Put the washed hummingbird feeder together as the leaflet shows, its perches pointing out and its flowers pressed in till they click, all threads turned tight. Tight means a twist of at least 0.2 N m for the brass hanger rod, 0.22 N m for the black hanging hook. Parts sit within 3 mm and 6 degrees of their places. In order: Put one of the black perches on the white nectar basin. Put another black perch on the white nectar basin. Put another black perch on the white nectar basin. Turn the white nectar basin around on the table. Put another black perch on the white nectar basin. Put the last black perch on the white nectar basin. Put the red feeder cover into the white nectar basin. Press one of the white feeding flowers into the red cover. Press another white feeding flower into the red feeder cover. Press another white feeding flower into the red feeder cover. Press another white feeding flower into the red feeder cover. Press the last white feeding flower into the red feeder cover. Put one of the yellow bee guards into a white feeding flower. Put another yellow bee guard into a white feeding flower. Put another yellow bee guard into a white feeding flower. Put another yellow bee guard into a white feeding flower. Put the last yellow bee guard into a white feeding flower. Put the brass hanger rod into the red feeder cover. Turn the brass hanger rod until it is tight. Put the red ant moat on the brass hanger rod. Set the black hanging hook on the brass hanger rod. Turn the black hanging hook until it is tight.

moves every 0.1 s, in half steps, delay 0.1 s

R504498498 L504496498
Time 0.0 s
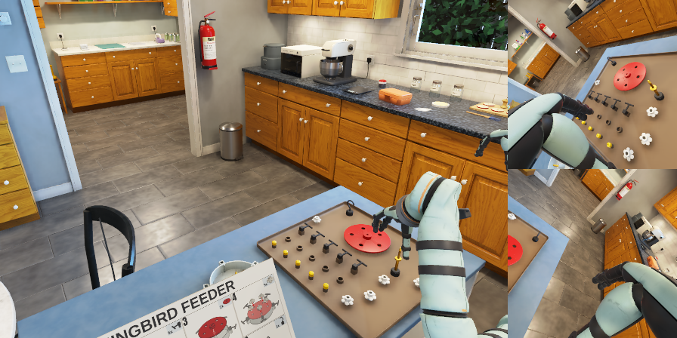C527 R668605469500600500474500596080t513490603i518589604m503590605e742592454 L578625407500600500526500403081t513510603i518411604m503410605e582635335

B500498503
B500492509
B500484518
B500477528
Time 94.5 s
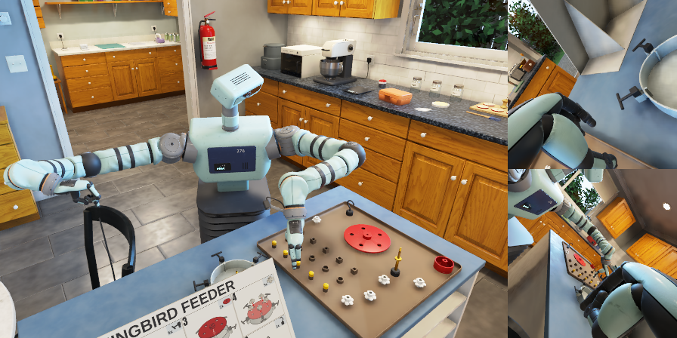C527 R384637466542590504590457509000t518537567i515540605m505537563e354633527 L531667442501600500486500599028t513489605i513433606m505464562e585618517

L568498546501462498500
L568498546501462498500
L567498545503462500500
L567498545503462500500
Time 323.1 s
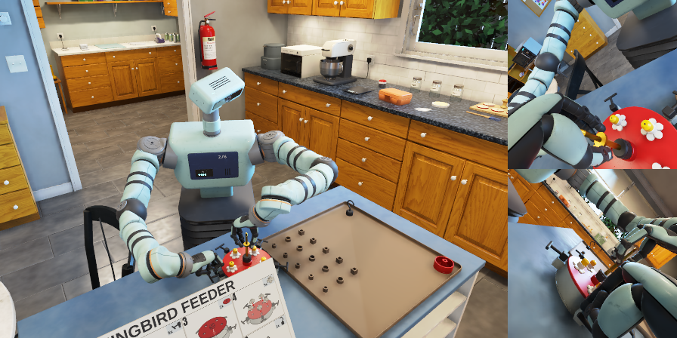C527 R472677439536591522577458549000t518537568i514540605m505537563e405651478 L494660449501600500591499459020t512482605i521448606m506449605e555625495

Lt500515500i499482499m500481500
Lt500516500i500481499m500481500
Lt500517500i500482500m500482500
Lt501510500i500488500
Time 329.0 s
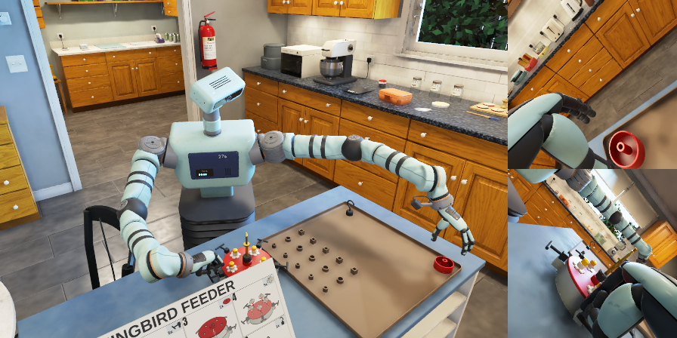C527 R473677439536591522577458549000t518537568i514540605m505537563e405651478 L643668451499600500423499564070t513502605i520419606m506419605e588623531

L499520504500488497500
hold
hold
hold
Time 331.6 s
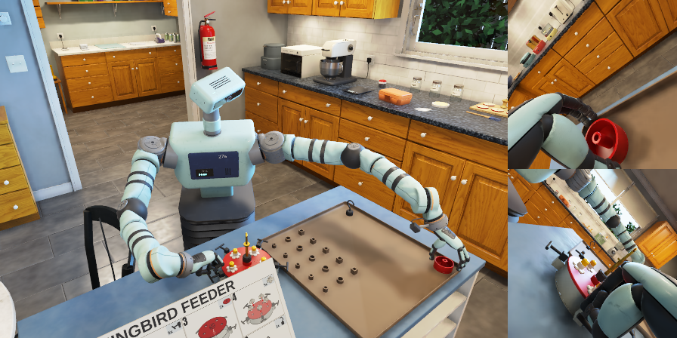C527 R473677439536591522577458549000t518537568i514540605m505537563e405651478 L644680451500600500418500557056t513496604i520426605m506428605e588627530

Lt500494500m500505500
Li500505500m500505500
Lt500495500i500505500m500505500
Lt500499500i500501500m500501500
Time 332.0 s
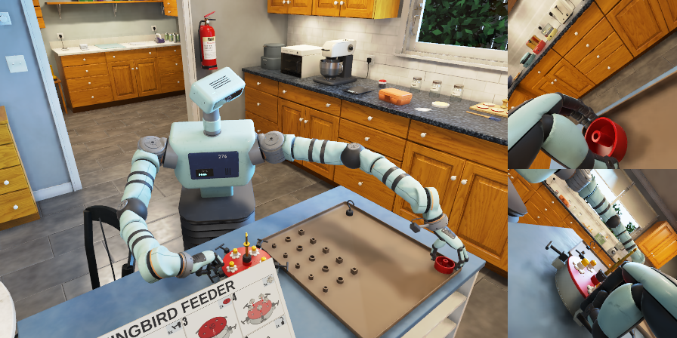C527 R473677439536591522577458549000t518537568i514540605m505537563e405651478 L644680451500600500418500557048t513493604i520431605m506432605e588627530

Lt500494500i500501500m500501500
Lt500490500i500503500m500503499
hold
Li499505500m500505499
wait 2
R496496509
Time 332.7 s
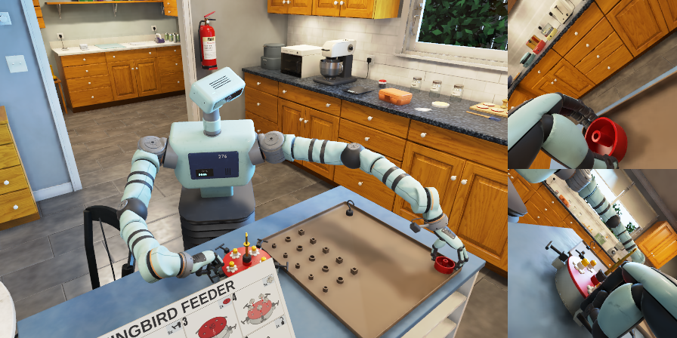C527 R473677439536591522577458549000t518537568i514540605m505537563e405651478 L644680451500600500418500557047t513492605i520432605m506433605e588627530

R493496512
hold
R498496506
R499484504
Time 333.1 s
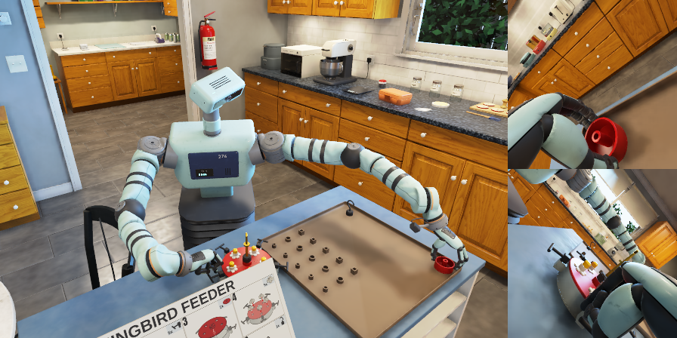C527 R472676440536591522577458549000t518537568i514540605m505537563e403652478 L644680451500600500418500557047t513492605i520432605m506433605e588627530

R499472504
R498466503
R498466503
R498466503
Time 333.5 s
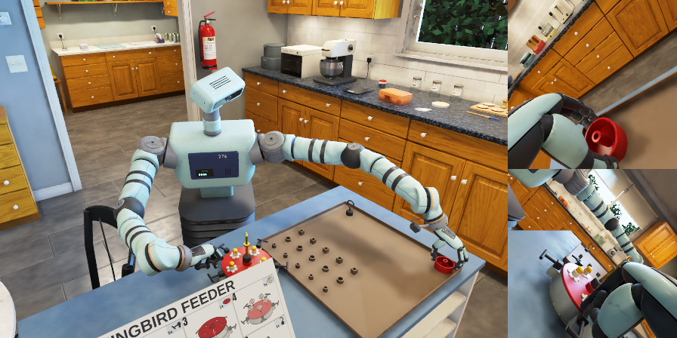C527 R472671440535591522577458549000t518537568i514540605m505537563e402649478 L644680451500600500418500557047t513492605i520432605m506433605e588627530

R496466505
R496462505
R495458504500502500500
R486442505500506500500
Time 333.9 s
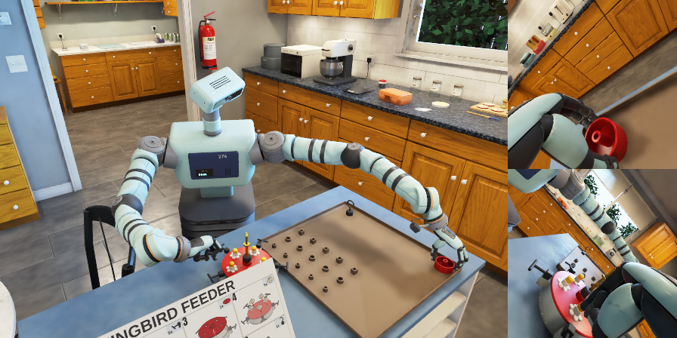C527 R472663440535591522577458548000t518537568i514540605m505537563e401646477 L644680451500600500418500557047t513492605i520432605m506433605e588627530

R471424509500510500500
R447420511500512500500
R425426514501512498500
R410440518501510498500
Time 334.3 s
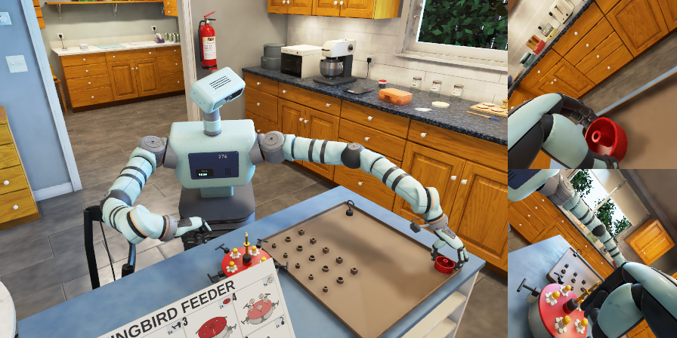C527 R461647441537591518581459541000t518537568i514540605m505537563e389642478 L644680451500600500418500557047t513492605i520432605m506433605e588627530

R400456518501510498500e427502518
R395466517501512498500e426506525
R394474518501512498500e426502529
R391482519502512501500e428500533
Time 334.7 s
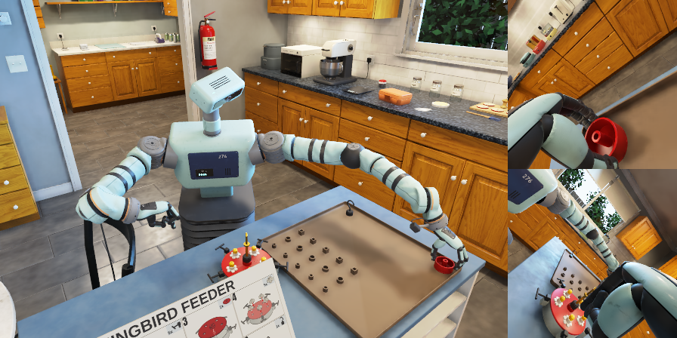C527 R439639444540591514584458533000t518537568i514540605m505537563e371643483 L644680451500600500418500557047t513492605i520432605m506433605e588627530

R390488518502510501500
R390492518501510498500
R390494518503512500500
R390498518502512501500
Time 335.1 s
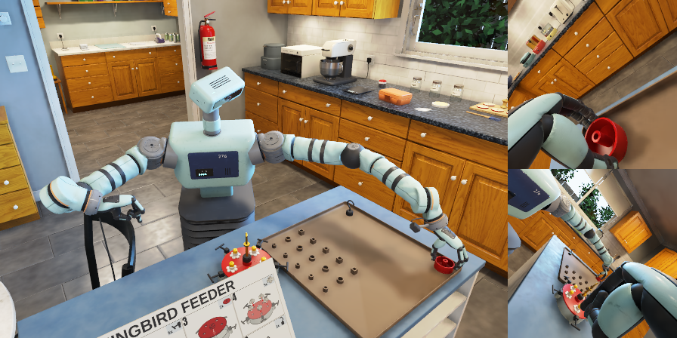C527 R415637448541591511587458525000t518537568i514540605m505537563e355642493 L643680451500600500418500557047t513492605i520432605m506433605e588627530

R391500519500510500500 L498496503
R390498518500512500500
R390500518502512501500
R390500518502510501500
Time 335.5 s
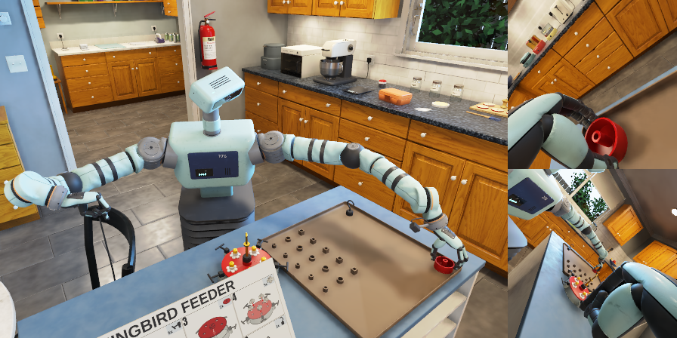C527 R391637451542591507589458517000t518537568i514540605m505537563e343639506 L643680451500600500418500557047t513492605i520432605m506433605e588627530

R392500517500512500500
R404500516500510500500e478480536
R422498514502508501500e488484523
R456498509
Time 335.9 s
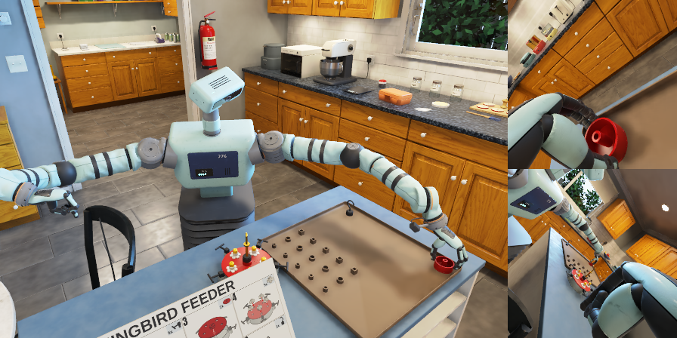C527 R370637454543590504590457509000t518537568i514540605m505537563e337633514 L643680451500600500418500557047t513492605i520432605m506433605e588627530

R485500504
hold
hold
hold
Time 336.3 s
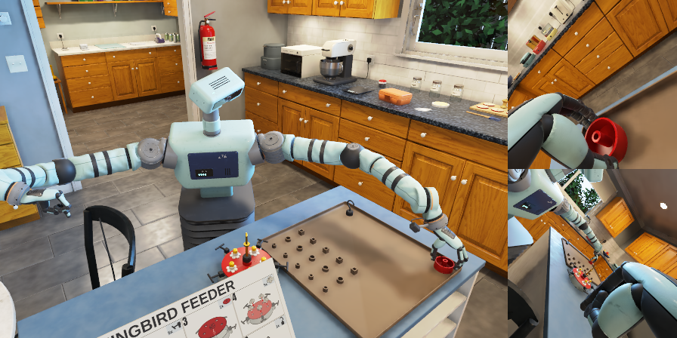C527 R369637454542591504590458509000t518537568i514540605m505537563e336633514 L643680451500600500418500557047t513492605i520432605m506433605e588627529

hold
R499498502
R500498500
hold
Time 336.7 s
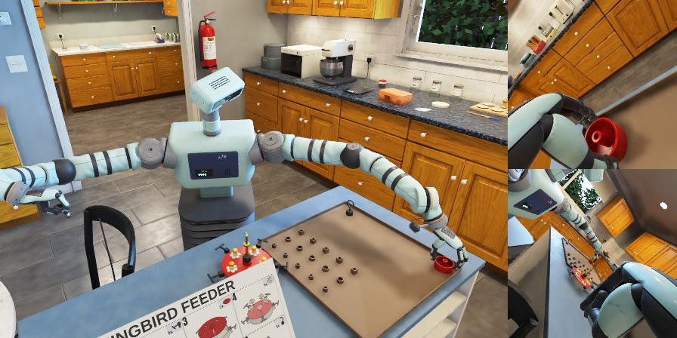C527 R368637454542591504590458509000t518537568i514540605m505537563e337633514 L643680451500600500418500557047t513492605i520432605m506433605e588627530

hold
R500498503 L498476503500504500500
L495450504500508500500
L488426503500514500500
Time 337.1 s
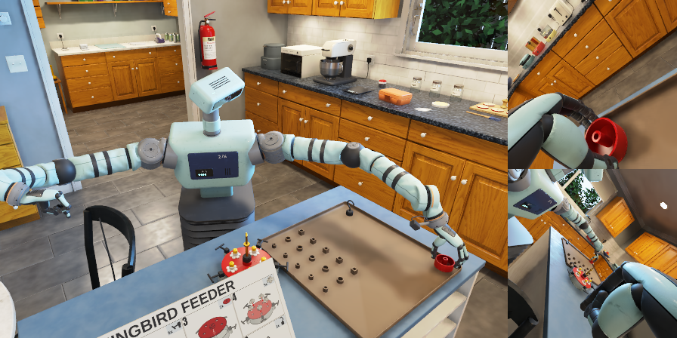C527 R369637453542591504590458509000t518537568i514540605m505537563e337633514 L643676451500600500420500560047t513492605i520432605m506433605e588625531

L478408503500520500500
L465402504499524502500
L455404504499524502500e500460520
L439410505500524500500
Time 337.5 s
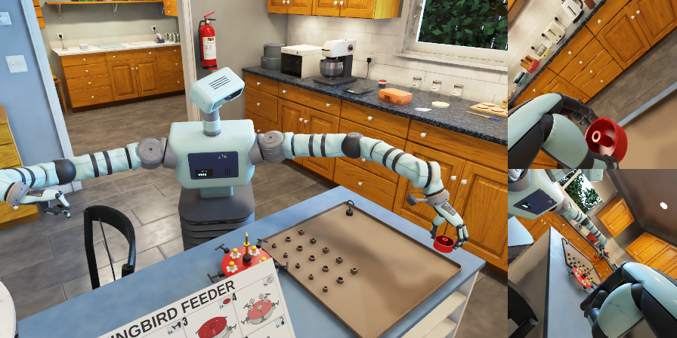C527 R369637453542591504590458509000t518537568i514540605m505537563e337632514 L636656451500600500431500572047t513492605i520432605m506433605e589617536

L425420504500526500500
L415434504502526501500
L408442504502526501500
L402452504500526503500
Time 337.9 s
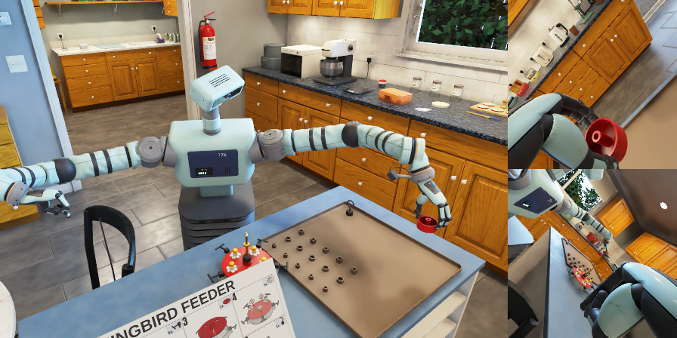C527 R369637453542591504590458509000t518537568i514540605m505537563e337632514 L618641452501600500446501584047t513492605i520432605m506433605e590611543

L398460504500524503500
L395468504500524503500
L395474504500526503500
L392480504502526501500
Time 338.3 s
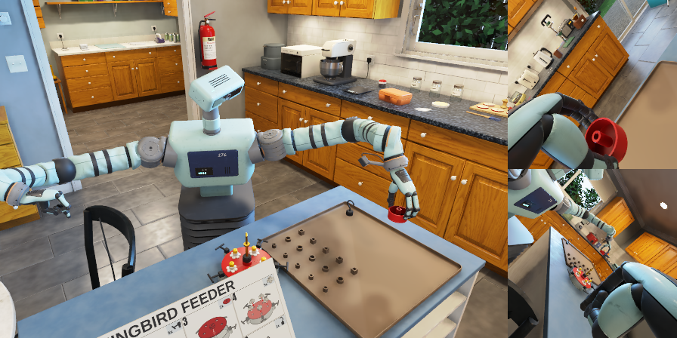C527 R368637454542591504590458509000t518537568i514540605m505537563e337632514 L595634452501600500463500593047t513492605i520432605m506433605e590609546

L392484504502526501500
L392488504500526503500
L390492503500524503500
L390494503500524503500
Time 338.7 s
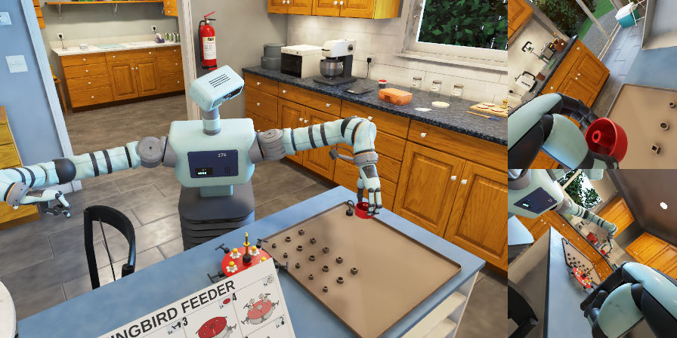C527 R368637454542591504590458509000t518537568i514540605m505537563e337632514 L572631453501600500481500598047t513492605i520432605m506433605e589608544

L390496503500526503500e487492470
L392498504500526503500t501491499i500504499m499504499
L392496504502526501500
L392496504500526500500
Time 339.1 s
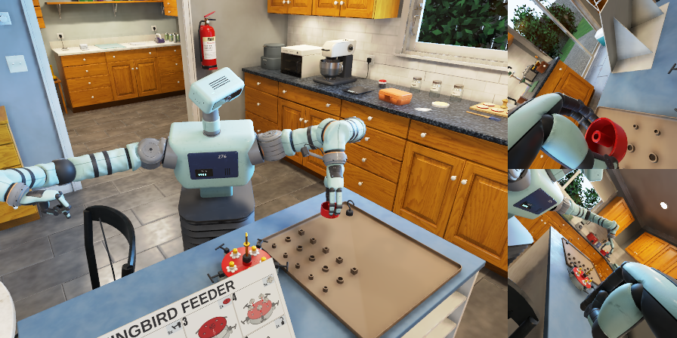C527 R368637453542591504590458509000t518537568i514540605m505537563e337633514 L548631453501600500501500600047t513492605i520432605m505433605e586606537

L392498504499524502500
L394498506500524503500
L394496506500526503500
L393498503499526502500
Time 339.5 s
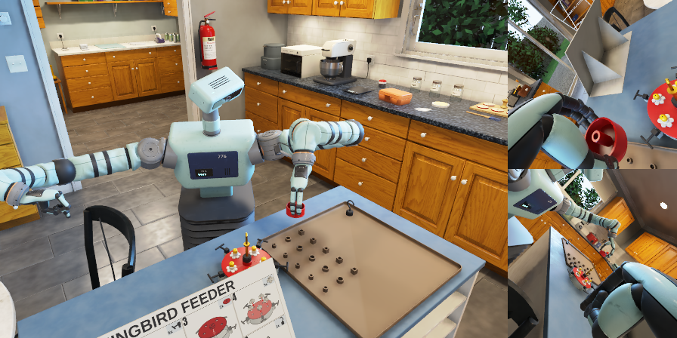C527 R368637454542591504590458509000t518537568i514540605m505537563e337633514 L524631453500600500520500598047t513492604i520432605m505433605e581605526

L393498503500524500500
L395496504502524501500
L395498507500526503500
L395498507499526502500
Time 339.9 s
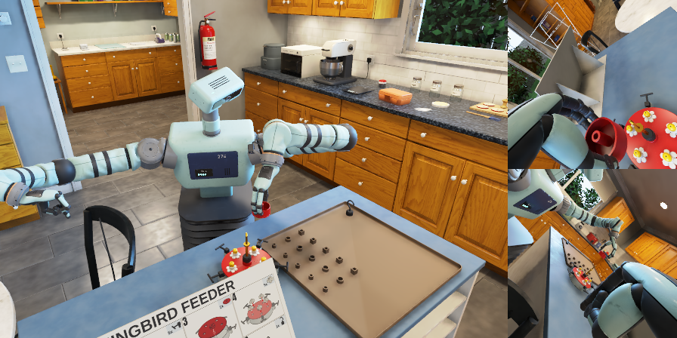C527 R368637453542591504590458509000t518537568i514540605m505537563e337633514 L500631454500600501538499592047t513492604i520432605m505433605e571604513

L396498505499524502500
L395496504499524502500
L395496504499526502500
L396498505499526502500
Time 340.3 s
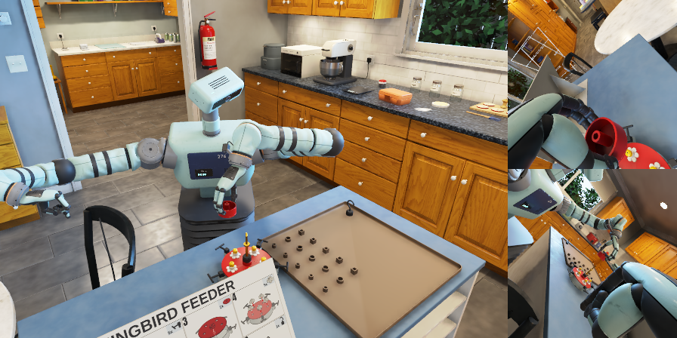C527 R368637453542591504590458509000t518537568i514540605m505537563e337633514 L476631454501600501555499583047t513492604i520432605m505433605e556604501

L396498505499524502500
L396500505499524502500
L396502505499524502500
L398506504499524502500
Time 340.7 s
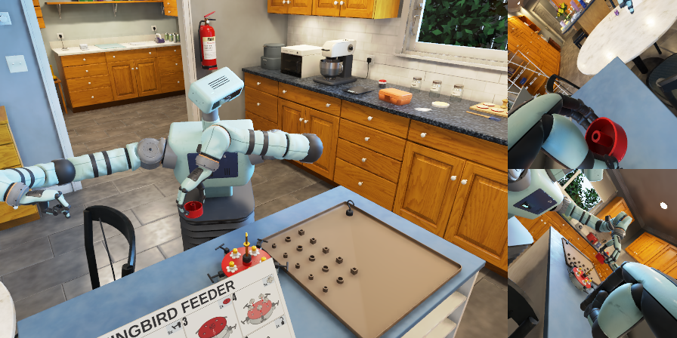C527 R368637453542591504590458509000t518537568i514540605m505537563e337633514 L452632454501600501570499572047t513492604i520432605m505433605e537605493

L400512503499524502500t499491499i500504500m501503500
L418520504499522502500
L440526503498516503500
L472516501498508503500
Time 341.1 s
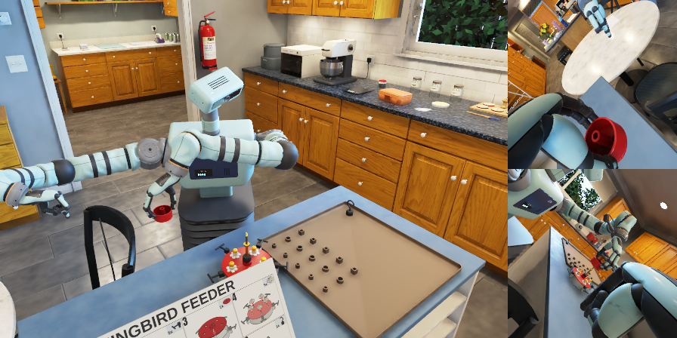C527 R368637453542591504590458509000t518537568i514540605m505537563e337633514 L433637455501600501580499559047t512491604i520431605m506432606e521609489

L496504502
hold
hold
L502496501
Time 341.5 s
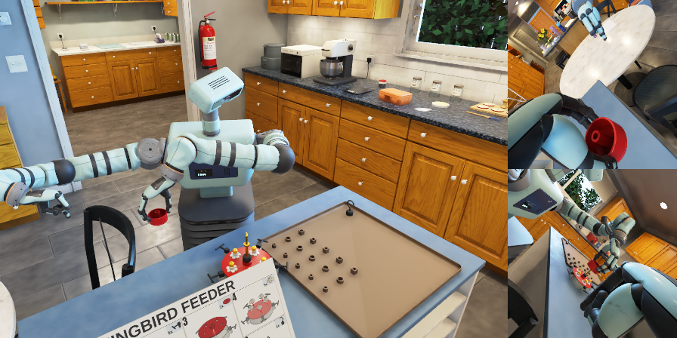C527 R368637453542591504590458509000t518537568i514540605m505537563e337633514 L432637455500600500581500559047t512491604i520431605m506432606e520610489

Lt501492500m500505499
B500500504
B501498514
B503497527
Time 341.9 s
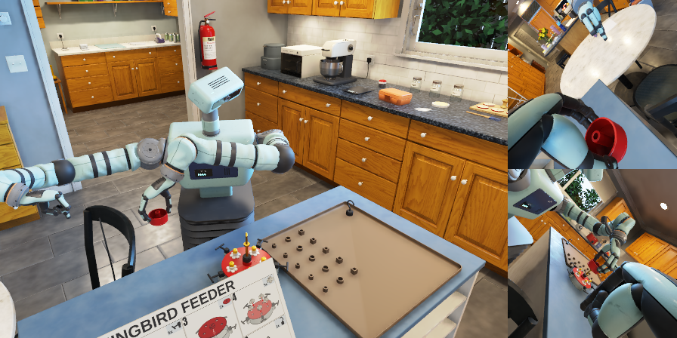C527 R372637451542591505590458512000t518537568i514540605m505537563e338633511 L435637454500600500579500561047t512491604i520432605m506432605e522610490

B505496541
B506494553
B507493562
Lt502491499 B508493567
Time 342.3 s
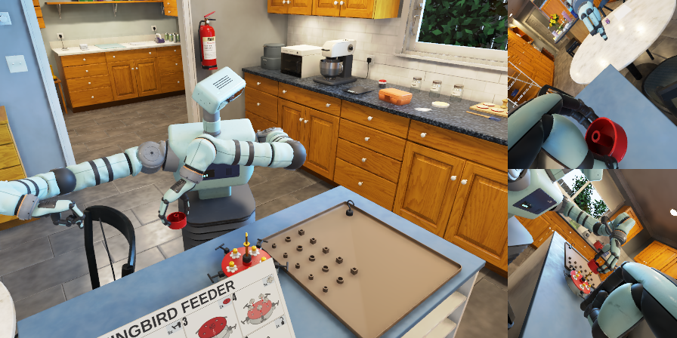C527 R390637436541591512587458525000t518537568i514540605m505537563e348633491 L452638449500600500570500572047t512491604i520432605m506432605e533610498

L501496506500502500500 B508492570
L502496504 B508492571
B507493567
B506494560
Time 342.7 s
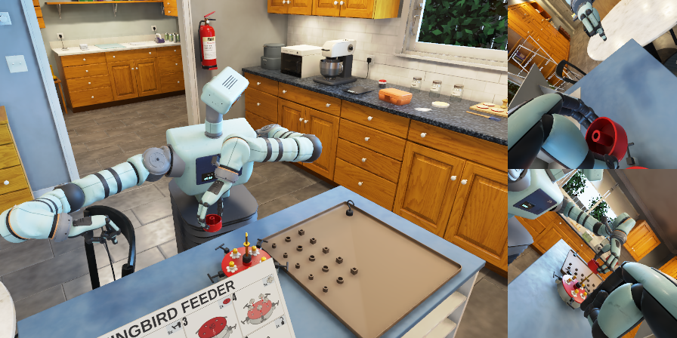C527 R419637421537591520580458542000t518537568i514540605m505537563e367633466 L478637446500600500554500584047t514491604i520432605m506432605e547610512

R501496506 B506495550
B505496538
B502497524
B501499510
